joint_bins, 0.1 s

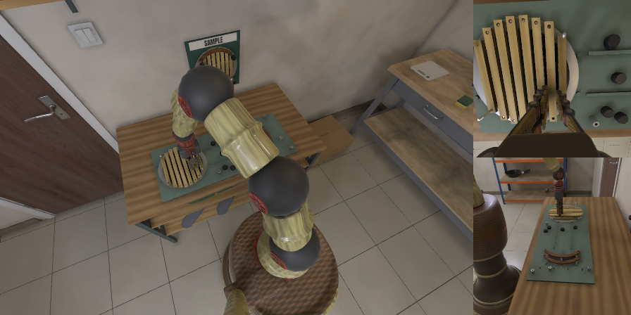R joints -17 28 31 92 0 28 18, 569 161 48, 1 0 -100, -2 -100 0, 17. Torso joints 243. Camera 40 166 938, 46 -21 -86, -41 -91 0

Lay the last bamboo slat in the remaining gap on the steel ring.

128 129 128 127 128 127 128 18 128
